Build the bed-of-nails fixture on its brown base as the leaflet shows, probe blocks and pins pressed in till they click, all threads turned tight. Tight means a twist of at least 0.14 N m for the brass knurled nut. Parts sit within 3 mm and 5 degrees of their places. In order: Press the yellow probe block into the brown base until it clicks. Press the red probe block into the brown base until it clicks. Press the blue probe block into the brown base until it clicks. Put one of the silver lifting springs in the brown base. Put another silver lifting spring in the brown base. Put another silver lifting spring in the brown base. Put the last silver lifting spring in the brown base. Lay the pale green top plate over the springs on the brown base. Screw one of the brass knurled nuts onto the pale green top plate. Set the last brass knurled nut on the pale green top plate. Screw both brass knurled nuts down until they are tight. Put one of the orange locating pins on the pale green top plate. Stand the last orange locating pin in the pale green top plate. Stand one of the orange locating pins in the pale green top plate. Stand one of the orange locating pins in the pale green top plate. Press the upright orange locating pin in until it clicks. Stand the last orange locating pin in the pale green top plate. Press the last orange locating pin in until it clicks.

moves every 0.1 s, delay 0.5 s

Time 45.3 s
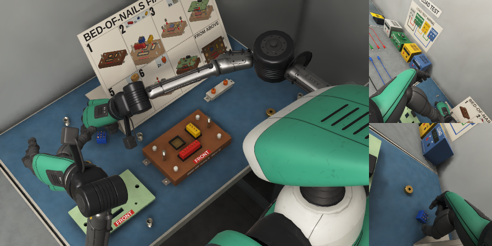C552 R440779462494595531400496494027t515517625i515576626m506544574r490540566l479539560e548716470 L439697399500540591597477511096t515512623i521394624m504394625r487393622l472396602e456754338

hold
hold
hold
Rt500504500i500494500
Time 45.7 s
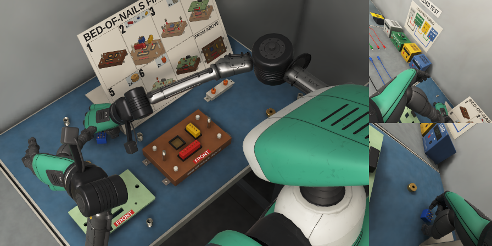C552 R440782462494595531400495495027t515517625i515576626m506544574r490540566l479539560e547718470 L439696399500540592597477511096t515512623i521394624m504394625r487393622l472396602e456754338

hold
Rt500505500i500494500
Rt500505500i500494500
Rt500505500i500494500
Rt500505500i500494500
Rt500505500i500494500
Rt500501499i500497499
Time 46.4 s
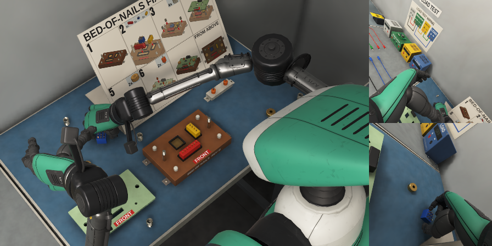C552 R440782462494595531400495495021t515521625i515570626m506544574r490540566l479539560e547718470 L439697399500540591597477511096t515512623i521394624m504394625r487393622l472396602e456754338

Rt500508498i501491497m500500499r500500499l500500499
Rt501516496i502484495m500500497r500500497l500500497
Rt502522493i503481493
Rm500500497r500500497l501500497
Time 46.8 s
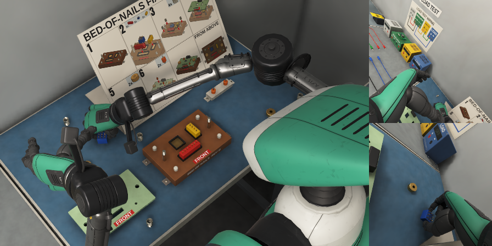C552 R440782462494595531400495495013t515526625i515565626m506544574r490540566l479539560e547718470 L439697399500540592597477511096t515512623i521394624m504394625r487393622l472396602e456754338

Rt502522493i504480493m500500497r500500497l501501497
Rt501521494m500500497r500500497
Rm500500497r500500497l500500498
Rt502521494m500500497r500500497l500500498
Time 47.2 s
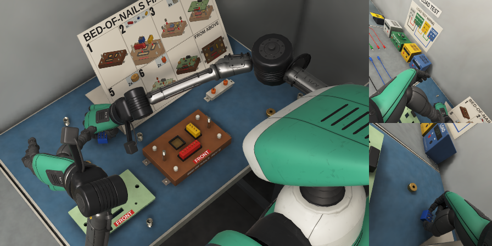C552 R440782462494595531400495495011t515527624i515562625m506544572r490540564l479539558e547718470 L439697399500540591597477511096t515512623i521394624m504394625r487393622l472396602e456754338

hold
R502494500t504520494m500500497r500501498l500501498
R503482499500499500500
R512475498500495500500
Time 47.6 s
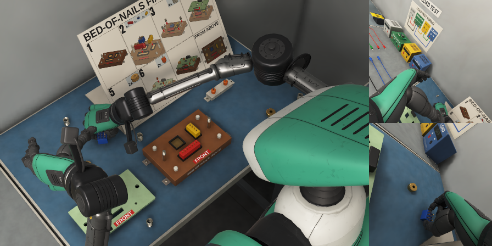C552 R440782462494595531400495495011t514528624i518563626m506544568r490540560l479540554e547718470 L439696399500540592597477511096t515512623i521394624m504394625r487393622l472396602e456754338

R527476496500490500500m500501498r499501499l500501499
R539482495500486500500e537488524
R545487494499483500500e544488524
R547492494499482500500r500502499
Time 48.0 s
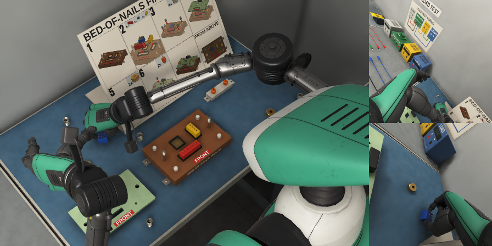C552 R440779462494595531400495494011t515528624i518563626m506544565r490540558l479540552e548716470 L439697399500540591597477511096t515512623i521394624m504394625r487393622l472396602e456754338

R547493493500482499500
R547494493500482499500
R547494493500481499500
R547494493500482499500t504521493
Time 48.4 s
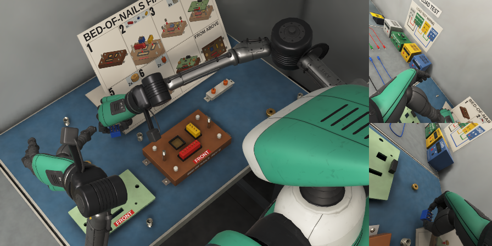C552 R455771460488595529403495475011t515528624i518563626m506545563r490541557l478541551e563711479 L439697399500540592597477510096t515512623i521394624m504394625r487393622l472396602e456754338

R546494494499482499500e542500504
R538500495499485499500
R525510496500490500500
R513515497500495499500
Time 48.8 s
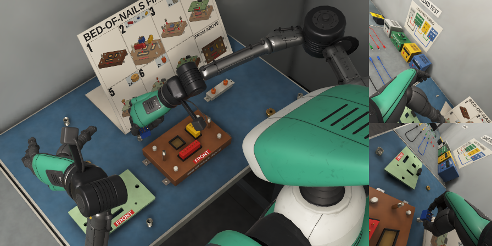C552 R474768456480595525413495451011t515528624i518563626m506545563r490543556l478541551e582711486 L439697399500540592597477510096t515512623i521394624m504394625r487393622l472396602e456754338

R505512499499498499500
R501506500
R501503500
R501501500
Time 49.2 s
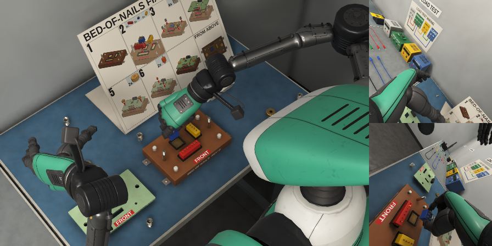C552 R490768454475595521425495434011t517528624i518563626m506545563r490543556l478541551e597712487 L439696399500540592597477510096t515512623i521394624m504394625r487393622l472396602e456754338

hold
hold
Rt503520494i501479492
hold
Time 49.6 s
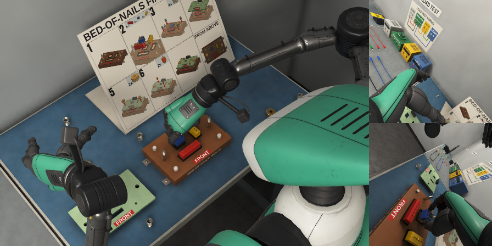C552 R491772453476595519426495432011t517528624i518563626m506545563r490543556l478541551e598714487 L439697399500540591597477511096t515512623i521394624m504394625r487393622l472396602e456754338

hold
R499500501501501502500t502526491i504474489
R499500501501502503500t501528490i505473488
R499502500i502471487
R500503500t504528490
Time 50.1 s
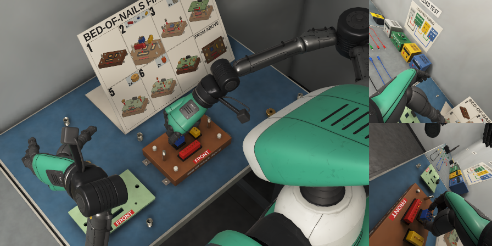C552 R491772454476595519426495433011t518528624i516563626m506545563r490543556l478541551e598714487 L439697399500540592597477511096t515512623i521394624m504394625r487393622l472396602e456754338

R500504500
R500503500t505529489i505473488
R500503500
R500503500501500501500t502529489
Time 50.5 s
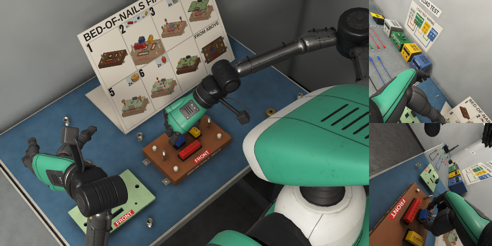C552 R491772454474594520425494434011t516528624i520563626m506545563r490543556l478541551e599714487 L439697399500540592597477511096t515512623i521394624m504394625r487393622l472396602e456754338

R501504500
R501505500500500500500
R501507500t500528489
R501508500
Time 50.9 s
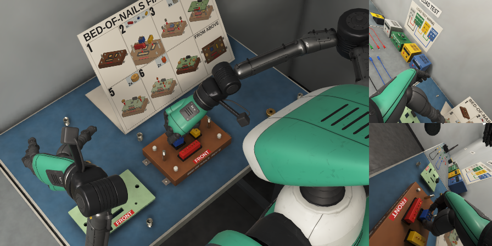C552 R490774454474594520425494434011t519528624i515562625m506545563r490543556l478541551e599715487 L439697399500540591597477511096t515512623i521394624m504394625r487393622l472396602e456754338

R501510501
R501512501
R501513501
R501515501
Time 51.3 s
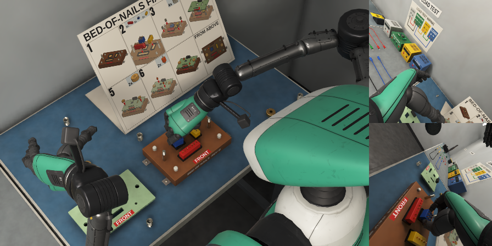C552 R490774454473594521425493434011t518528624i515562625m506545563r490543556l478541551e599715487 L439696399500540592597477511096t515512623i521394624m504394625r487393622l472396602e456754338

R500516502
R500515502
hold
R500514502 L498501502500500500500
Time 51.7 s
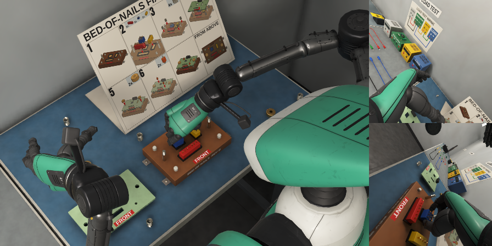C552 R491775454472594521426493434011t517528624i515562625m506545563r490543556l478541551e599715487 L440696399500540592597477511096t515512623i521394624m504394625r487393622l472396602e456754338

R499509502
R499504502
R498500502
R498498501
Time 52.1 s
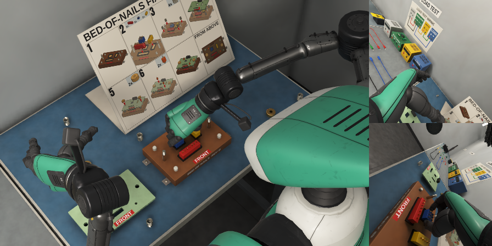C552 R491776453472593522425493434010t514529623i515563625m506545563r490543556l478541551e599716487 L440696399500540592597477510096t515512623i521394624m504394625r487393622l472396602e456754338

R499498501t502527490i505472488
hold
hold
hold
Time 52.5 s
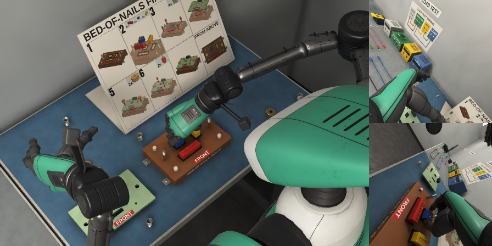C552 R491776454473594521425493434010t515529623i515563625m506545563r490543556l478541551e599716487 L440697399500540592597477510096t515512623i521394624m504394625r487393622l472396602e456754338

hold
Rt500514496i501485495
Rt499500500i500499500
Rt500499500i500501500
Rt500499500i500501500
Rt500499500i500502500
Rt500498500i501502500
